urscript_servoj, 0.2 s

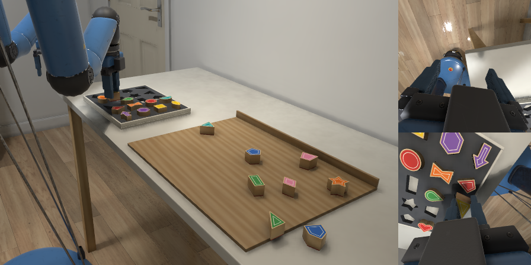R joints -44 9 103 0 -112 106, 371 58 78, 0 -1 -100, -89 -46 0, 25. L joints 40 2 109 0 -111 20, 355 447 68, 0 0 -100, 87 -50 0, 94. Torso joints 710. Base. Camera -227 -974 462, 63 66 -41, 73 -68 2
servoj([-0.7599, 0.1489, 1.7951, -0.0084, -1.9465, 1.8479]) # right
rq_move(187) # right
servoj([0.6994, 0.0347, 1.9023, 0.0006, -1.9360, 0.3522]) # left
rq_move(0) # left
set_torso([0.710])
set_base([0.000, 0.000, 0.0000])

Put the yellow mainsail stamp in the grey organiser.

servoj([-0.7816, 0.1831, 1.7296, 0.0017, -1.9111, 1.8260]) # right
rq_move(193) # right
set_base([0.000, 0.000, 0.0003])
